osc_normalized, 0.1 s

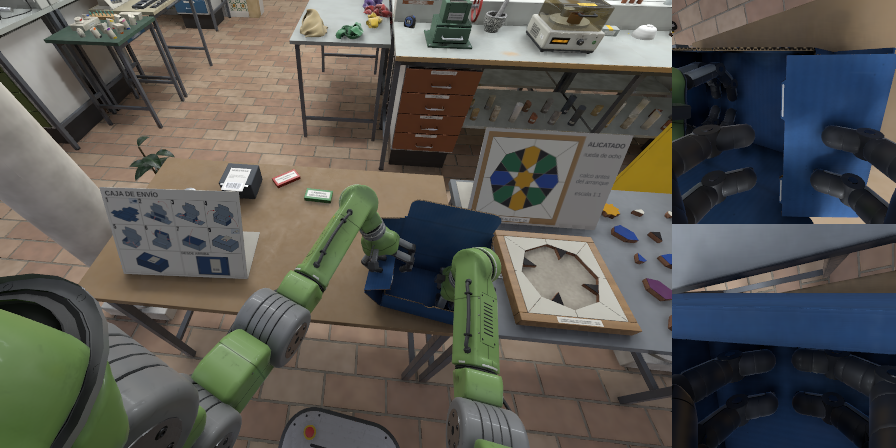R 532 -209 3, 21 -2 -98, -98 3 -21, 11, tips 18 -13 131, 18 14 130, -18 14 131, -18 -13 130. L 531 -48 101, -1 -46 -89, 5 89 -46, 46, tips 18 34 131, 18 -28 130, -18 -28 130, -18 28 130. Base. Camera 104 17 796, 60 14 -79, 22 -97 0

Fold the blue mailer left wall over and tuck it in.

[-0.002, 0.003, 0.002, 0.000, 0.000, 0.000, 0.84, 0.000, 0.000, 0.000, 0.000, 0.000, 0.000, 0.000, 0.000, 0.000, 0.000, 0.000, 0.000, 0.004, 0.072, -0.022, -0.113, 0.007, -0.005, 0.28, 0.000, -0.010, -0.001, 0.000, 0.000, 0.000, 0.000, 0.000, 0.000, 0.000, 0.000, 0.000, 0.000, 0.000, 0.000]
